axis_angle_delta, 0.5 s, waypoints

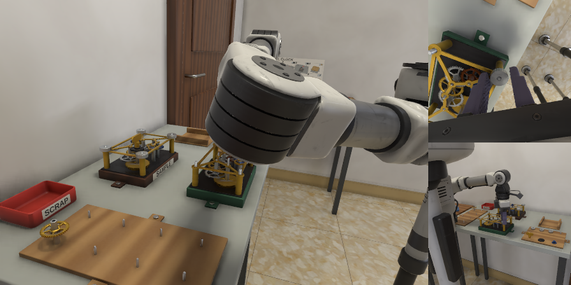R 545 -109 83, 0 0 -100, -80 -60 0, 30. Base. Camera 470 513 294, 25 -91 -33, -96 -29 6

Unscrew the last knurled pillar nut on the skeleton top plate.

position: 0.0 0.0 -0.1; rotation: -0.01 0.01 -1.00 11.2; gripper: 1.9
base: 0.0 0.0 0.0
